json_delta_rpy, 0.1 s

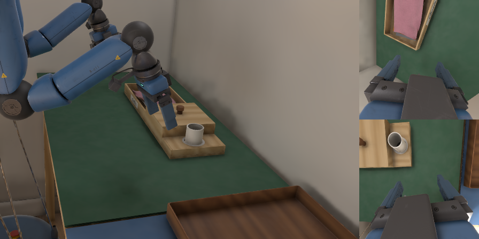R 477 -262 151, 37 6 -93, 18 -98 0, 92. L 463 326 136, 38 1 -93, -91 -18 -37, 94. Base. Camera 156 -1178 563, 35 85 -39, 94 -33 11

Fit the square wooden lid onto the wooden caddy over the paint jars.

{"done": true}
